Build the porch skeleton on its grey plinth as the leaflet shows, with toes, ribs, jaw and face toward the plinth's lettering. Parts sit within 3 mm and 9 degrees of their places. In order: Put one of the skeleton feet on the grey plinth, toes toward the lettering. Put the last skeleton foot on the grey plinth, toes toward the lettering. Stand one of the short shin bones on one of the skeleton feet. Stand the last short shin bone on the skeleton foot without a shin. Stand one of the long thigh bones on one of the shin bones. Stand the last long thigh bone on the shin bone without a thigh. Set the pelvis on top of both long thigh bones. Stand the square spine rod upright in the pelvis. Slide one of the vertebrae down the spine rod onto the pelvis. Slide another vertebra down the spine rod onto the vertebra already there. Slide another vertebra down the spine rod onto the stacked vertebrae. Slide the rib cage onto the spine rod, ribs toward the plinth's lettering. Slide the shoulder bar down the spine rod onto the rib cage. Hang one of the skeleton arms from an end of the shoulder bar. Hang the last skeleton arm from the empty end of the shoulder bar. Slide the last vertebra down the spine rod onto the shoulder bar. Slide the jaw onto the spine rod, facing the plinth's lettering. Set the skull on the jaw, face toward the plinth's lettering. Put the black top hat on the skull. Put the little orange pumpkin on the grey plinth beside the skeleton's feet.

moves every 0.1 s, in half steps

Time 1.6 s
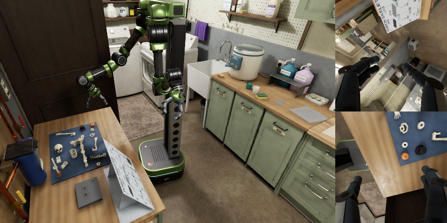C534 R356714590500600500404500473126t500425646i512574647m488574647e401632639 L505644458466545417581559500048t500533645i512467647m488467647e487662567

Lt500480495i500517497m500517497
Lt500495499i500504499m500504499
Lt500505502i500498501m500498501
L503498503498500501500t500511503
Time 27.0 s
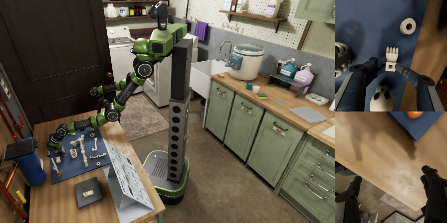C534 R362753611500600500404500528126t500425646i512574647m488574647e428672628 L309761487492600495413491451017t500517644i512483646m488483646e410683519

Lt500485494
L504492501
L504484501
L504472501
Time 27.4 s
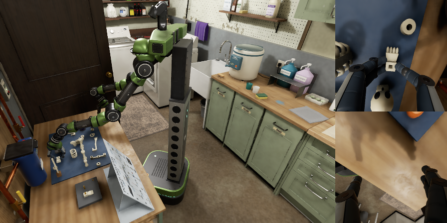C534 R362753610500600500404500528126t500425646i512574647m488574647e428672628 L310760487492600495413491451017t500517644i512483646m488483646e411684519

L502460501
L502460501
L502466501
hold
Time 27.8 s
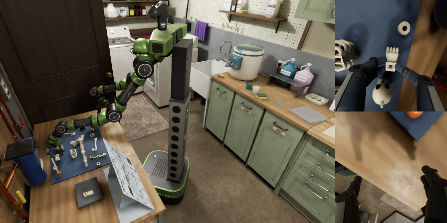C534 R362753610500600500404500528126t500425646i512574647m488574647e428672628 L310755487492600495413491451017t500517644i512483646m488483646e412685519

hold
L504494501
hold
hold
hold
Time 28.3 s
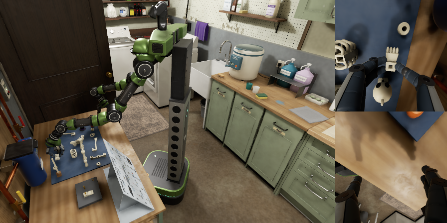C534 R362753610500600500404500528126t500425646i512574647m488574647e428672628 L310754487492600495413491451017t500517644i512483646m488483646e412685519

hold
hold
R504490501e494484498 L501488503e494486500
R504474501e494470498 L501474503e494472500
R504456501e496454499 L502456501e494456498
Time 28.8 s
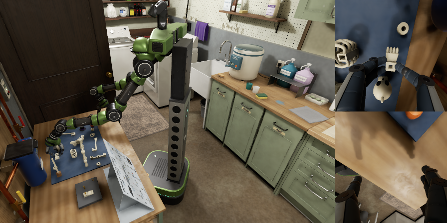C534 R362751610500600500404500528126t500425646i512574647m488574647e428671628 L310752487492600495413491451017t500517644i512483646m488483646e412684519

R504440501e498448499 L504440501e496446499
R504430501e494438500 L504430501e496444499
R504432501e492434500 L504430501e496440499
R504436501e492434500 L504436501e494438498
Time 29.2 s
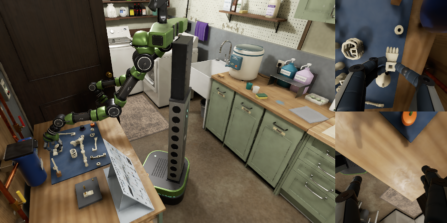C534 R362740610500600500404500528126t500425646i512574647m488574647e428662628 L310741487492600495413491451017t500517644i512483646m488483646e413675520

R504438501e492434500 L502438501m500514495e494438498
R504438501e494434500 L502440501e494436498
R504442501e496438499 L502442501e492436498
R506452502e492436500 L504452501e492438500
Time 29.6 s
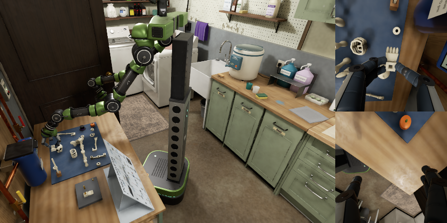C534 R362730610500600500404500528126t500425646i512574647m488574647e428652628 L309732487492600495413491451017t500517644i512483646m488483646e413665519

R506468502e492450500 L504468501e492454500
Re490468499
hold
hold
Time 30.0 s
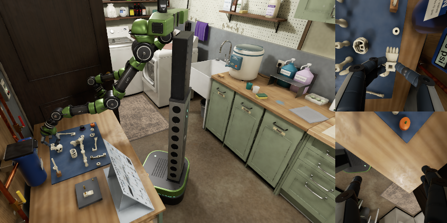C534 R362728610500600500404500528126t500425646i512574647m488574647e428647628 L310729487492600495413491451017t500517644i512483646m488483646e412660519

L516496501500494500500
L535500496500488500500
L569504486500474500500
L600510474503462499500
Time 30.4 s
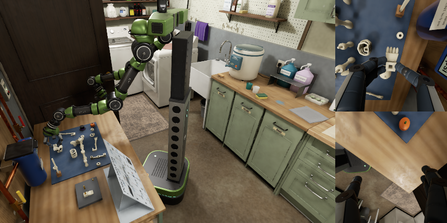C534 R362728610500600500404500528126t500425646i512574647m488574647e428647628 L316730485493600495418491443017t500517644i512483646m488483646e416663520

L628516460503448499500
R504498501 L642520448503438499500
L647522437501432498500
L646522426501428498500
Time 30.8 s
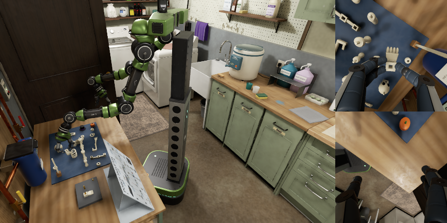C534 R362728610500600500404500528126t500425646i512574647m488574647e428647628 L339734476495600494442493419017t500517644i512483646m488483646e432670522

L641524418501424498500
L635526408501420496500
L626526397503418497500
L617526386503418497500
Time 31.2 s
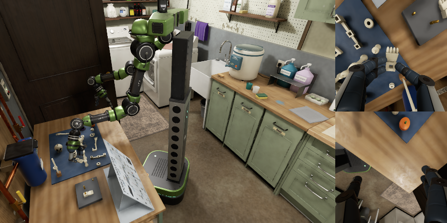C534 R362728610500600500404500528126t500425646i512574647m488574647e427646628 L361738461498600495484495401017t500517644i512483646m488483646e441673521

L604528373503416497500
L592528365501416496500
L575532366501420496500
L560534374501428496500
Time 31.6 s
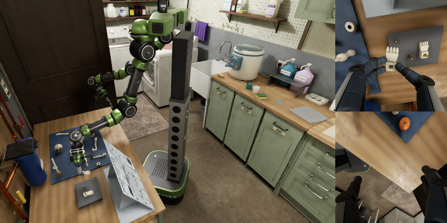C534 R362728610500600500404500528126t500425646i512574647m488574647e427646628 L375744439502600497530496405017t500517644i512483646m488483646e437670512

L540532399501446498500
L522526427499464497500
L512516462498480499500
hold
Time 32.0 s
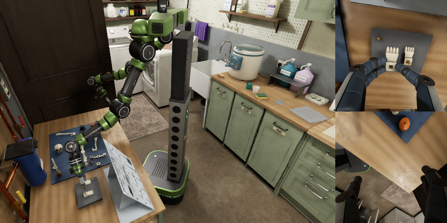C534 R362728610500600500404500528126t500425646i512574647m488574647e427647628 L379748427503600498549496413017t500517644i512483646m488483646e428663500

L505500497
hold
hold
Lt500486495m500515494
L501500498
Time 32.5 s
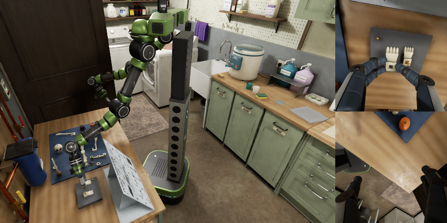C534 R362728610500600500404500528126t500425646i512574647m488574647e427647628 L379749427503600497550496413017t500517644i512483646m488483646e428663499

L501504498
L499506497500502500500
L501506498
L502506501
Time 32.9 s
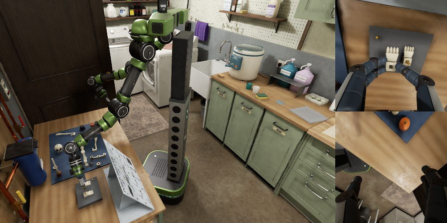C534 R362728610500600500404500528126t500425646i512574647m488574647e427647628 L378750427503600497549496413017t500517645i512483646m488483646e427662498

L502506501
L503506503
L501508503
L502508501
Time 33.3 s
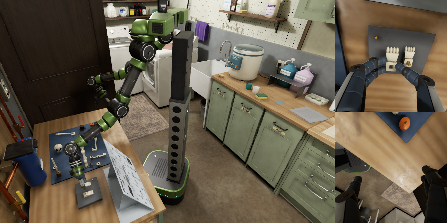C534 R362728610500600500404500528126t500425646i512574647m488574647e428647628 L378751427503600497549496413017t500517645i512483646m488483646e426661497

L502510501
L502512501
L502496501
hold
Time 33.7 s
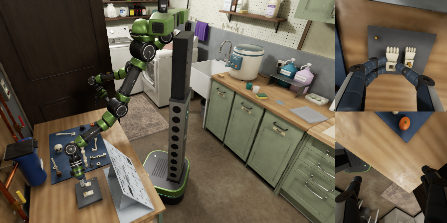C534 R363728611500600500404500528126t500425646i512574647m488574647e427646628 L379752427503600497549496413017t500517645i512483646m488483646e425660497

hold
hold
hold
hold
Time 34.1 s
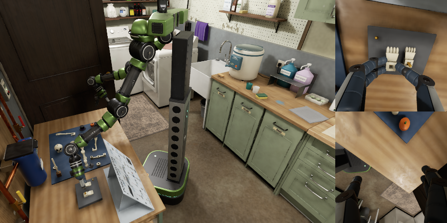C534 R362728610500600500404500528126t500425646i512574647m488574647e428647628 L379752427504600497549496413017t500517645i512483646m488483646e426661497

L502496501
L502502501
L502508501
L502512501
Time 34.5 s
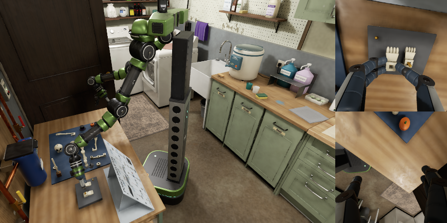C534 R362728610500600500404500528126t500425646i512574647m488574647e427646628 L379752427503600497549496413017t500517645i512483646m488483646e426661497

L502512501
L502514501
L502514501
L502514501
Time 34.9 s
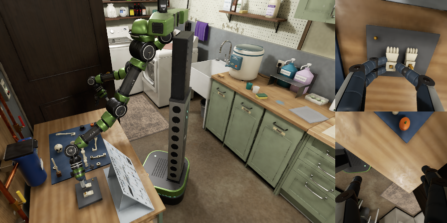C534 R362728610500600500404500528126t500425646i512574647m488574647e427646628 L379755427503600497549496413017t500517645i512483646m488483646e424659496

L502512501
L502510501
L502508501
L502506501
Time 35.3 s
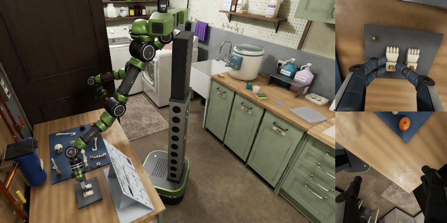C534 R362728610500600500404500528126t500425646i512574647m488574647e427646628 L379757427503600497549496413017t500517645i512483646m488483646e423658494

hold
hold
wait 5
Lm500513495
Lt500493498i500506498m500506498
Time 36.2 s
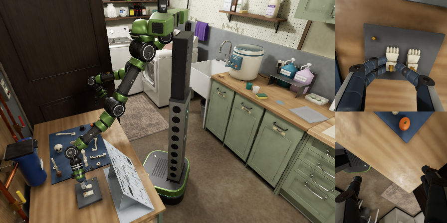C534 R362728610500600500404500528126t500425646i512574647m488574647e427646628 L379758427503600497549496413017t500517645i512483646m488483646e422657494

Lt500501500i500499500m500500501
Lt500502500i500498500m500498500
Lt500503500i500497500m500497500
hold
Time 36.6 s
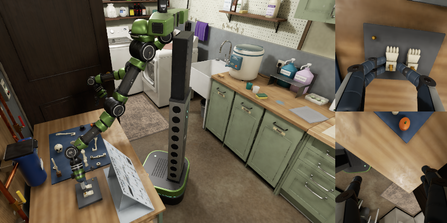C534 R362728610500600500404500528126t500425646i512574647m488574647e427646628 L378758427503600497549496413022t500520645i512481647m488480646e422657494

L503496503
L503488503t500501500i500499500
L503476505t500502500i500499500
L498452512499502502500t500504500i500497500m500497500
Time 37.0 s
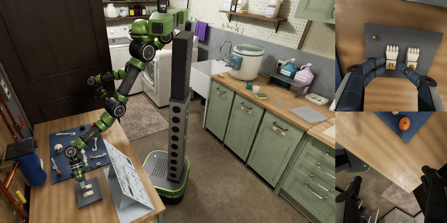C534 R362728610500600500404500528126t500425646i512574647m488574647e428647628 L378756427503600497549496413025t500521645i512479647m488479646e423658495

L494422527499508502500
L480408557500516500500
L468408591502526501500
L456422620502536501500
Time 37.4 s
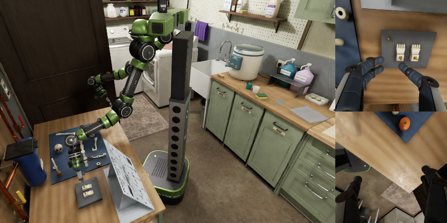C534 R362728610500600500404500528126t500425646i512574647m488574647e427647628 L374742436502600497540496408030t500524645i512477647m488477646e431666505

L449436639502542501500
L444448648502544501500
L443458652504546501500
L442468654504546501500
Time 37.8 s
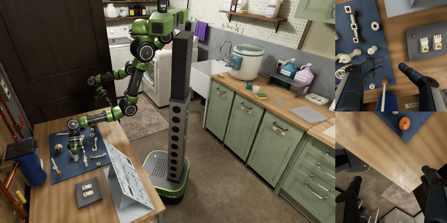C534 R362728610500600500404500528126t500425646i512574647m488574647e427646628 L364734460501600497516497401031t500525645i512477647m488477646e437671518

L441476656504546501500
L441486658504546501500
L439494657504548501500
L444512648504546501500
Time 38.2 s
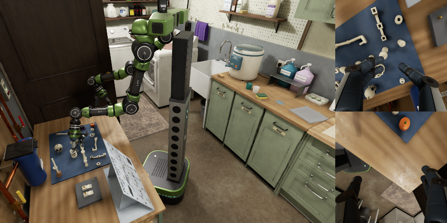C534 R362728610500600500404500528126t500425646i512574647m488574647e427646628 L354732486500600498489498401031t500525645i512477647m488477646e440673526

L448532635504542501500
L461546605504532501500
L474552570503520503500
L488542538
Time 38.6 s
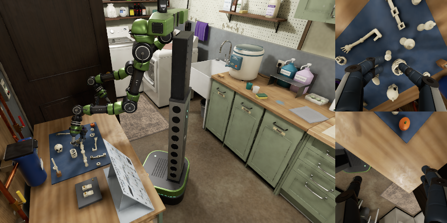C534 R362728610500600500404500528126t500425646i512574647m488574647e427646628 L347739502500600499472499404031t500525645i512477647m488477646e438673530

L497526516501504503500
hold
hold
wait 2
L502502501
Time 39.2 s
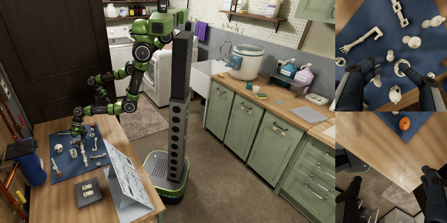C534 R362728610500600500404500528126t500425646i512574647m488574647e428647628 L347741503499600500471500404031t500525645i512477647m488477646e438673530

L502510501
L502522501501500498500
L504532501
L504540501
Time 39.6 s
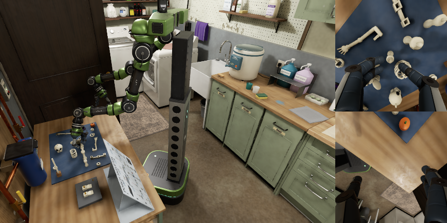C534 R362728610500600500404500528126t500425646i512574647m488574647e427647628 L347745503500600500471500404031t500525645i512477647m488477646e437673530

L504540501t500497500i500504500m500504500
L504534501i500505500
L502524501t500496501i500505500m500504500
Lt500496501i500505500m500504500
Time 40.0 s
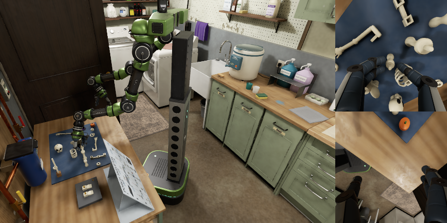C534 R362728610500600500404500528126t500425646i512574647m488574647e428647628 L347751503500600500471500404024t500522645i512481647m488480646e436672530

Lt500496500i500505500m500504500
Lt500495500i500505500m500504500
Lt500495500i500505500m500504500
Lt500495500i500505500m500504500
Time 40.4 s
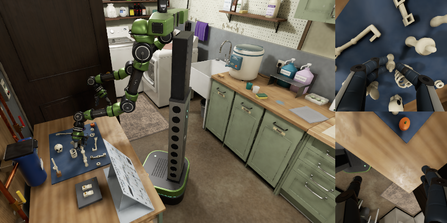C534 R362728610500600500404500528126t500425646i512574647m488574647e428647628 L347752503500600500471500404015t500517646i512485647m488484646e435672530

Lt500500499i500501500m500504500
Lt500499499i500502499m500500501
Lt500490496i500508497m500506498
L502492501t500481492i500514494m500511495
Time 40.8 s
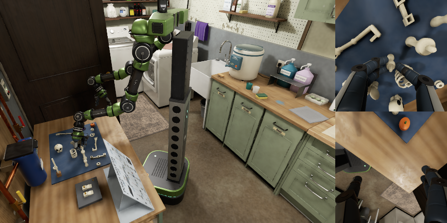C534 R362728610500600500404500528126t500425646i512574647m488574647e427647628 L347752503500600500471500404013t500516645i512486647m488486647e435672530

L502484501t500476489i500519492m500517492
L504470501i500519491m500517492
L502460501t500482491i500518492m500515493
L502460501t500486494i500514494m500512495
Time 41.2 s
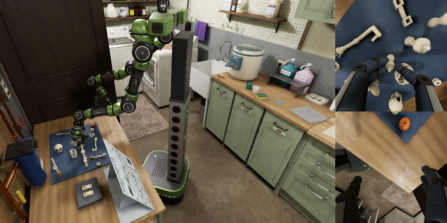C534 R362728610500600500404500528126t500425646i512574647m488574647e427647628 L347748503500600500471500404009t500513644i512487647m488487646e436672530

L502468501
hold
L504490501
hold
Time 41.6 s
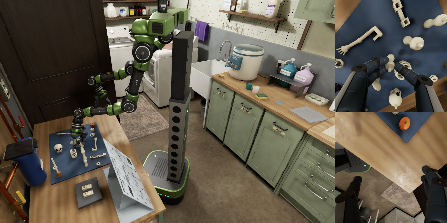C534 R362728610500600500404500528126t500425646i512574647m488574647e427647628 L347744503500600500471500404010t500514644i512486647m488486646e437673530

hold
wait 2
L502482501
L503462497500498500500
L509426484500496500500
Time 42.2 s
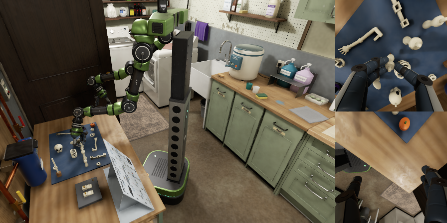C534 R362728610500600500404500528126t500425646i512574647m488574647e427647628 L347742503500600500471500404010t500514644i512486647m488486646e438673530

L516396467500492500500
L528376442500486500500
L537370419502480501500t500484493i500516493m500514494
L547378397503476499500t500482492i500518492m500516493
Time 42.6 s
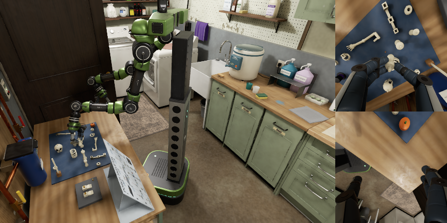C534 R362728610500600500404500528126t500425646i512574647m488574647e427647628 L351724495499600500478500402010t500513644i512486647m488486646e440673528

L553388382503472499500t500480490i500520491m500517492
L557404371501470498500
L562420362501466498500t500480491
L565442352501464498500
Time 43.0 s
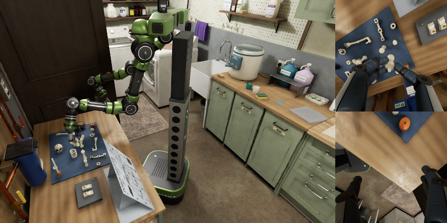C534 R362728610500600500404500528126t500425646i512574647m488574647e427646628 L359707474499600502495502400009t500513644i512487647m488487646e438672522

L568462347500464500500
L569486345500464500500
L569510345500464500500
L568536349501464498500
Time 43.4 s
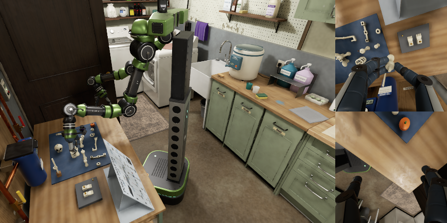C534 R362728610500600500404500528126t500425646i512574647m488574647e427647628 L370704448499600503515503401009t500513644i512487647m488487646e436670513

L564558354498464499500
L560582366498466499500
L556602381498470499500
L544620405500478500500
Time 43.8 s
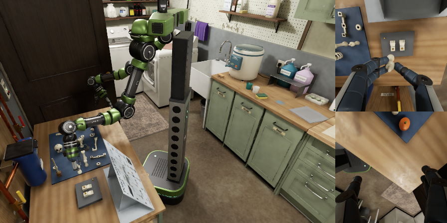C534 R362728610500600500404500528126t500425646i512574647m488574647e427647628 L380716425499600504534504406009t500513644i512487647m488487646e434666502

L532630430500484500500
L521620458497490501500
L512596481497494501500
L506558495
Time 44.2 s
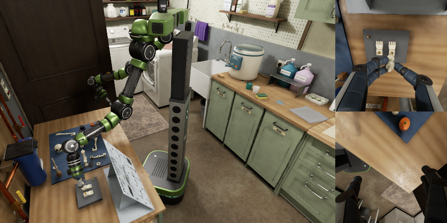C534 R362728610500600500404500528126t500425646i512574647m488574647e427647628 L384736415499600504542504409009t500513644i512487647m488487646e432662495

hold
L503508503
Lt500486494i500516493m500513494
L503500503t500487495i500515494m500512495
